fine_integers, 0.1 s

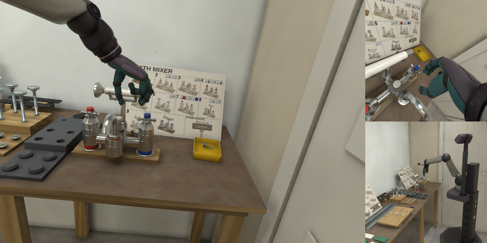R 584 17 215, 9 3 -100, 64 -77 3, 40, tips 15 19 124, 24 74 125, 7 74 125, -10 40 66, -22 39 59. Base. Camera 35 -284 407, 90 23 -36, 29 -95 12
58431,1683,21489,-29517,-10626,-1481,4014,1498,1927,12448,2367,7450,12547,678,7433,12539,-1025,4018,6646,-2162,3904,5927,0,0,0

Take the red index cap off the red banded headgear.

54892,6972,22416,-31384,-3805,-1958,4017,1502,1939,12448,2361,7500,12552,677,7437,12536,-986,3990,6574,-2062,3925,5953,1,2,-1
